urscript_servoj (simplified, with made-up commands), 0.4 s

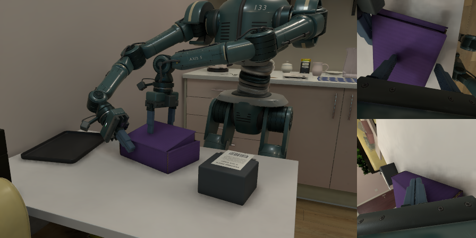R joints 57 38 -81 52 140 -55 -9, 566 -181 47, 16 80 -57, -9 -57 -82, 1. L joints 75 -14 -99 59 74 -77 -23, 451 -144 88, 10 -1 -99, -98 16 -10, 85. Torso joints 461. Base. Camera 1249 403 377, -83 -50 -26, -52 86 1
right: servoj([0.9931, 0.6545, -1.4165, 0.9101, 2.4354, -0.9517, -0.1559])
right: rq_move(254)
left: servoj([1.3114, -0.2401, -1.7199, 1.0333, 1.2976, -1.3376, -0.4008])
left: rq_move(59)
set_torso([0.461])
set_base([0.000, 0.000, 0.0000])

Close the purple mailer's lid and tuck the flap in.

right: servoj([0.9927, 0.6541, -1.4160, 0.9090, 2.4358, -0.9514, -0.1562])
right: rq_move(243)
left: servoj([1.2735, -0.2823, -1.6940, 0.8982, 1.3679, -1.3755, -0.5142])
